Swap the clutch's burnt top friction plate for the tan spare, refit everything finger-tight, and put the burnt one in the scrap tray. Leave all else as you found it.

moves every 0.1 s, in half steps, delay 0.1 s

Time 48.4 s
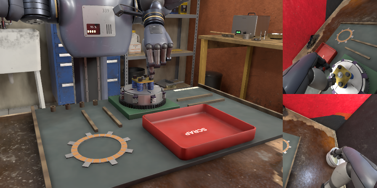C519 R417496376500600500501500400096t515488623i521606624m504606625r487607622l472604602e348487420 L509542415501600501500499600007t515469625i515438625m507456567r490459560l478459554e572463480

L502500499501566502500m500500502r500500502l500500502e519506527
L502500499501562502500m500500502r500500502
L499498498500560500500m500500502e525542510
L499498498498560501500m500500502r500500502l501500502e530576501
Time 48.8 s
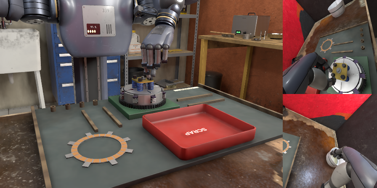C519 R417496376500600500501500400096t515488623i521606624m504606625r487607622l472604602e348487420 L509542415500600501551499586006t515469625i515438625m506456571r490459563l478460557e577466487

L502500499498562501500m500500502e526588494
L502502499500568500500e518596485
L500502500500582500500r500501501e499602464
L500502500500594500500
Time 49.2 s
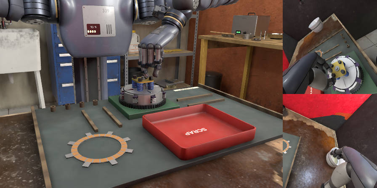C519 R417496376500600500501500400096t515488623i521606624m504606625r487607622l472604602e348487420 L509542415500600500584500554006t515469625i515438625m506456574r490459565l479460559e583484485

L501500502500602500500
L498498501499608498500l500501500
L498500501499610498500
L500502500499610498500e436498426
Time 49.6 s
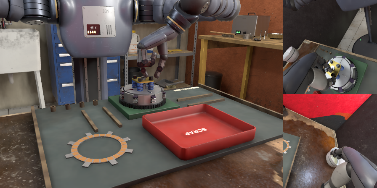C519 R417496376500600500501500400096t515488623i521606624m504606625r487607622l472604602e348487420 L510542415500600500598500481006t515469625i515438625m506456574r490460566l479461559e576496472

Re497494503 L500502500499610498500e431482430
L500502500499610498500
L500504500499610496500e427460444
L502504499499608496500t500494500i500504500e432432457
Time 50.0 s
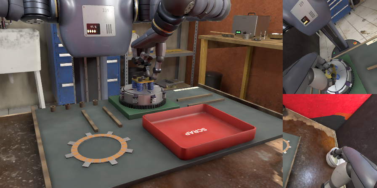C519 R417496376500600500501500400096t515488623i521606624m504606625r487607622l472604602e348486420 L509543416499600500552500414006t515469625i515438625m506456574r490460566l478461559e562496457

L502502499499608496500e437426470
L502502499499600498500t500494500i501505500e452450480
L502500499501560497500t500500499
Lt500494498i501505498r500500499
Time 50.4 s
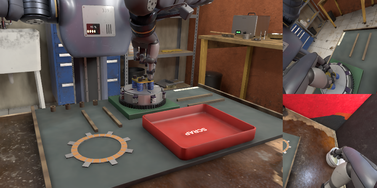C519 R416496376500600500501500400096t515488623i521606624m504606625r487607622l472604602e348486420 L509543415500600499474499403001t515465625i516441626m506456574r490460566l478461559e549483450

Lt501489496i502510496m500500497r500500497l501499498
Lt501484495i502513495
L500500500500490500500t502485495m500500497r500500497l501499497
L501500502498450501500m500500497r500500497
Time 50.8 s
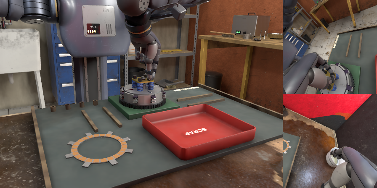C519 R417496376500600500501500400096t515488623i521606624m504606625r487607622l472604602e348486420 L510544415500600500466500406000t515464624i516443625m506456573r490460564l479461558e548482450

L503500501498410501500m500500497l501500498e535506519
L501500502501394502500m500500497r500500497l500500498
L500500500501390502500m500500497l500500498e557504538
L500500500500390500500
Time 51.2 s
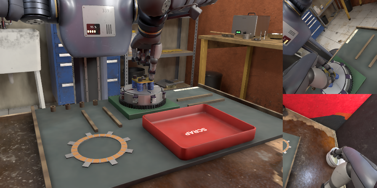C519 R417496376500600500501500400096t515488623i521606624m504606625r487607622l472604602e348486420 L510544415500600499512499401000t514463624i516443625m506456569r490460561l479460556e554484453

L500500500498390501500m500500497r500499497l500499498e570494559
L500500500498390501500
L500500500498390501500t503487495m500500497l500499498e564482574
L500500500499390503500
